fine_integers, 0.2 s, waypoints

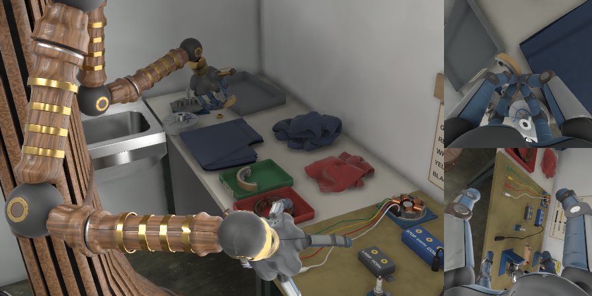R 461 -479 205, 48 55 -68, 88 -32 37, 195, tips 0 -110 179, 109 0 179, 0 109 179, -109 0 179. L 430 551 103, 33 29 -90, 48 -87 -11, 13, tips 0 17 178, 16 0 178, 1 -15 178, -17 1 178. Base. Camera 219 -1336 962, 10 87 -49, 99 -14 -5
46059,-47891,20517,-21406,-17561,-11878,19540,0,-10956,17894,10937,2,17899,0,10937,17900,-10937,2,17900,42998,55081,10291,-27869,-6785,-5860,1306,0,1728,17751,1584,-30,17790,89,-1538,17793,-1703,75,17836,0,0,0

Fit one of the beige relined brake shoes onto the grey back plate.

46062,-47883,20516,-21414,-17569,-11874,19540,0,-10956,17894,10935,2,17900,0,10936,17900,-10935,2,17900,40191,59819,10171,-27417,-8482,-4582,0,0,402,16995,-516,467,16390,-358,461,16493,596,-320,16433,-3,5,-1
